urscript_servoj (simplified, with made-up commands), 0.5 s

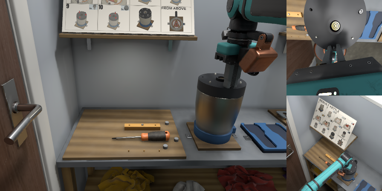R joints -11 -23 114 0 89 159, 413 68 238, 0 0 -100, 53 -85 0, 15. Base. Camera -226 185 451, 89 22 -41, 25 -97 3
servoj([-0.1927, -0.4023, 1.9872, -0.0048, 1.5566, 2.7707])
rq_move(221)
set_base([0.000, 0.000, 0.0000])

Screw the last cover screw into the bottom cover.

servoj([-0.2970, -0.4210, 1.9635, 0.0066, 1.5674, 2.7553])
